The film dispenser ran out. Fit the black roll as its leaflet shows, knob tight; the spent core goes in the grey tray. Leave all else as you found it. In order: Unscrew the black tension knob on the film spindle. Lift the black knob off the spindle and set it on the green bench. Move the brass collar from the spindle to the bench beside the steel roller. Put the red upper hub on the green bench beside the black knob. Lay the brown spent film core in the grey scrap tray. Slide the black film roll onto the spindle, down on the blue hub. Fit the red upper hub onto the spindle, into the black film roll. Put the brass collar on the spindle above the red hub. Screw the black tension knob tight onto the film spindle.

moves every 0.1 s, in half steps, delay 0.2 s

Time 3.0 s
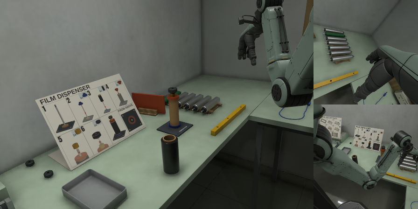C521 R597556508500600500496500600115t519487648i527625649m505626650r484626645e606568428

hold
R500496500
R500484500e500484500
R500468500e501466498
R500454500e499456502
R501448498e499454509
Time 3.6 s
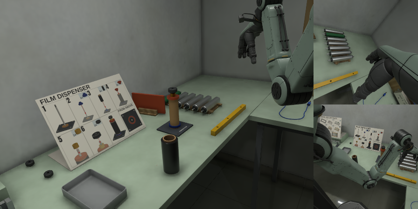C521 R597553508500600500496500600115t519487648i527625649m505626650r484626645e606567428

R501454498e499458504
R500458500e499460502
R499462502e500460500
R500462500e499462497
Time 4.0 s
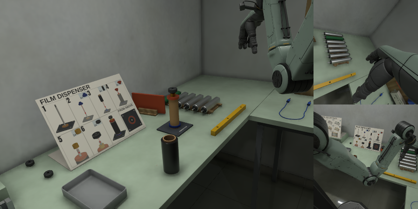C521 R597543508500600500496500600115t519487648i527625649m505626650r484626645e606557429

R500460500e501460498
R500462500e499460497
R500472500e499466490
R500486500e501480491
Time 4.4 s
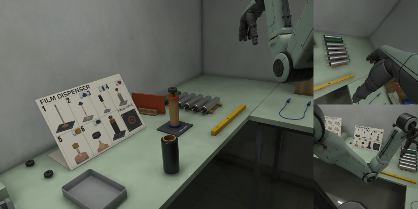C521 R597533508500600500496500600115t519487648i527625649m505626650r484626645e606548429

hold
hold
hold
hold
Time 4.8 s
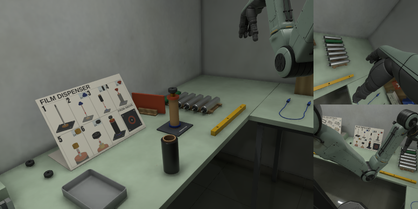C521 R597531508500600500496500600115t519487648i527625649m505626650r484626645e606543428

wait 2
R500500500i501500500m501500500r500482501
Ri503500500m502500500r500449490
Rm502500500r502427457
Rm502500500r503446438
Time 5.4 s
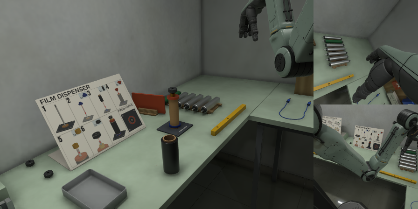C521 R597531508500600500496500600115t519487648i528625649m505626650r484621646e606543428

Rr502478449
Rr501499480
Rr500500493
R498500499t500501500i500496501m500499500r500500497
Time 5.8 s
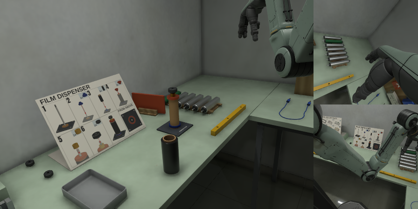C521 R597531508500600500496500600115t519487647i530625649m508626650r486548587e606543428

R484506499t500504501i500493501m500496500
R464514496t500507501i500493500m500492500
R438524492t500508501i501496500m500490500
R416532493t500506500i501496500m500495500
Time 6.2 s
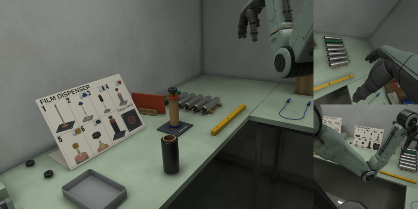C521 R596532508500600500496500600115t520489648i530621650m508624650r486548580e605544428

R406536490t500505500i500496500m500495500
R404536489t500502500i500499500m500499500
R403538491t500509501i500496500m500494500r500500498
R405538492t500501500i500499500m500499500r501500500
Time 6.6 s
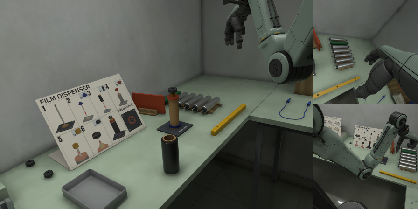C521 R579538506500600500496500600098t520498649i531614650m508615650r486548580e598546422

R404534489t500506500i500497500m500497500r500500499
R401534490t500497499i500501500m500501500r500500501
R402534493
R402532493
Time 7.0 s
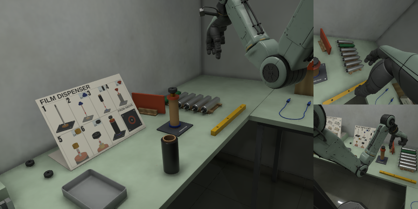C521 R557546504501600500497500600091t520502649i531612650m508612650r487548579e590547417

R402532493
R403532494
R407532496
R412532499
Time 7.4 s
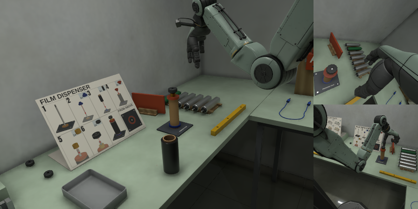C521 R538553503501600500496500600093t520500648i531612650m508612650r487548580e582546415

R431526500
R452518500
R476508501
hold
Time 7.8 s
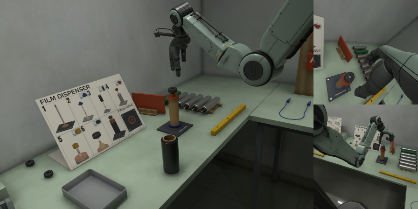C521 R516561502501600500496500600094t520500648i531613650m508612650r487548580e574543416

R502500501
hold
Rt500503500i500499500m500499500
R499508497t500507500i500496500m500495500
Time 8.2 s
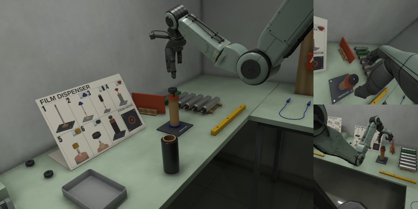C521 R513562502500600500496500600094t520500648i531613650m508612650r487548580e572542416

R498520496t500510500i500493500m500492500
R496538495t500511500i500490500m500490500
R496552495t500511500i500490500m500490500
R498558496t500511500i500489500m500489500
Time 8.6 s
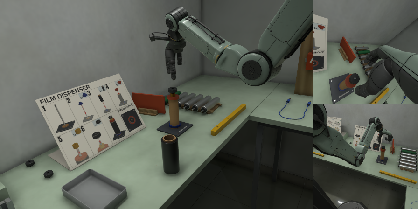C521 R512564502500600500496500600086t520505648i531610650m508609650r487548580e573542416

R499560497t500511500i500489500m500489500
R499548497t500509500i500489500m500489500
R501532498t500509500i500489500m500489500
R500516500t500508500i500489500m500489500
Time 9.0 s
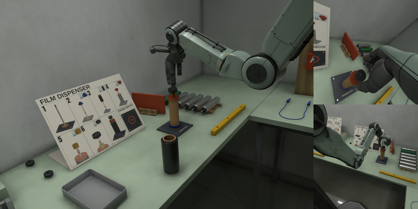C521 R512577501500600500496500600055t520520648i531595650m508594650r487548580e575545413

R500504500t500508500i500490500m500489500
Rt500501501i500499500m500493500
Rt500507498i499496498m500497498r500500499
Rt501520495i498490497m500492496r500500496
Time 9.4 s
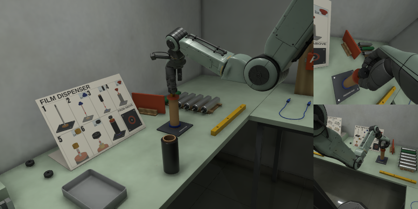C521 R512581501500600500496500600035t520528649i531583651m508582651r487548580e576545412

Rt502527492i498486496m500488494
Rt502524493r500500496
Rt503526492i498484496m499485495r500500497
Rt503527492r500500497
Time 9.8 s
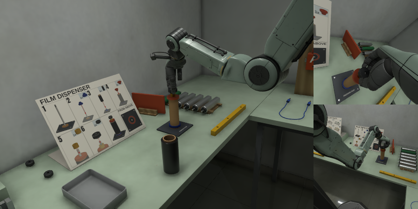C521 R512582501500600500496500600033t520530648i531582650m508581650r487549576e576545411

Rr500501497
Rt503530491i498483496m500484494r500501497
Rr500501497
Rt503530490r500501497
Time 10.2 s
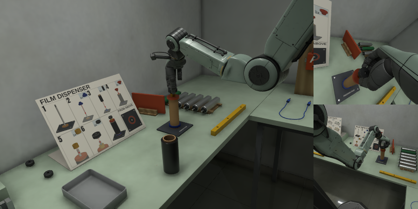C521 R512581501500600500496500600032t519530648i531582650m507581650r487549572e576545411

R500500500500486500500
R500500500500466500500
R500500500500450500500r500501499
R498500499500438500500
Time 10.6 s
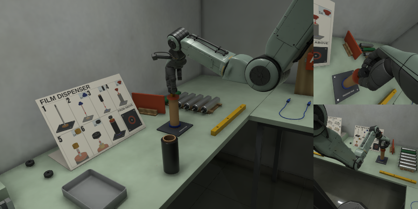C521 R512581501500600500488500599032t521530648i531582650m508580650r486550569e577546411

R498500499499434502500
R498500499499434502500t495530491i498482495m500487495
R498500499500434500500
R499500497500434500500
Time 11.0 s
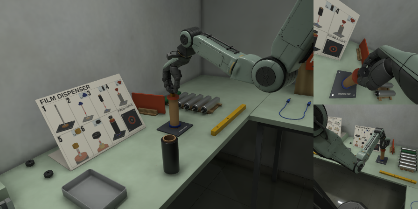C521 R512581501500600500445500584031t524530648i531582650m507579650r486551568e582547412

R501500498500436500500
R502500501500444500500
R502500501500456500500
R502500501499478502500
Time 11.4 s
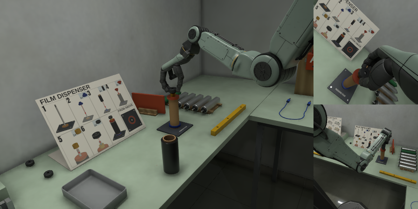C521 R512581501500600501412500548032t518530649i531581650m507581650r486551568e584545418

R502500501497494501500t503530490i498484495m500485494
hold
hold
hold
